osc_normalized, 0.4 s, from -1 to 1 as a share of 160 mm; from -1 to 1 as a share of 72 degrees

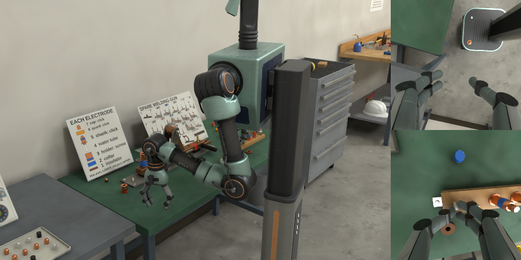R 306 -692 45, -4 -14 -99, -26 -95 15, 0, tips 0 -7 146, 12 10 147, -12 6 147. L 293 229 147, 0 0 -100, -100 1 0, 48, tips 0 33 145, 12 -32 146, -12 -32 146. Base. Camera -408 1339 940, 41 -84 -36, -90 -44 -1

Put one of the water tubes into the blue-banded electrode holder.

[0.009, 0.016, 0.168, -0.001, 0.004, 0.010, 1.00, 0.000, 0.024, -0.009, 0.000, -0.006, -0.003, 0.000, -0.009, -0.006, 0.000, 0.000, 0.000, 0.000, 0.000, 0.000, 0.24, 0.000, 0.000, 0.000, 0.000, 0.000, 0.000, 0.000, 0.000, 0.000, 0.000, 0.000, 0.000]
